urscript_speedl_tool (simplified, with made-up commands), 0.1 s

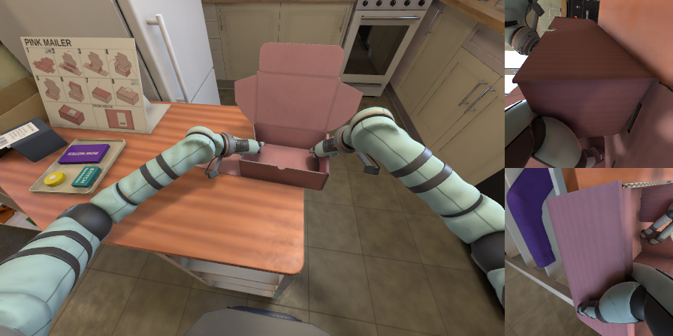R 214 434 392, 41 76 50, -91 35 22, 5, tips 14 46 103, 17 64 106, 3 62 104. L -7 441 424, 21 74 64, -97 21 9, 2, tips 9 -31 103, 18 -45 106, 1 -46 105. Base. Head 9 38. Camera 1264, -3 78 62, 100 4 0

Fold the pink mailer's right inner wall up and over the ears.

right: speedl(in_tool([0.006, 0.002, -0.003, 0.09, -0.03, -0.04]), a=5)
right: rq_move(255)
right: set_thumb([0.000, 0.000, 0.000])
right: set_index([-0.002, -0.014, 0.007])
right: set_middle([0.000, 0.000, 0.000])
left: speedl(in_tool([-0.099, -0.024, -0.135, 0.02, 0.06, 0.08]), a=5)
left: rq_move(188)
left: set_thumb([0.023, 0.076, 0.001])
left: set_index([0.000, -0.074, -0.010])
left: set_middle([0.001, -0.056, 0.000])
set_base([0.000, 0.000, 0.00])
set_head([0.00, 0.00])
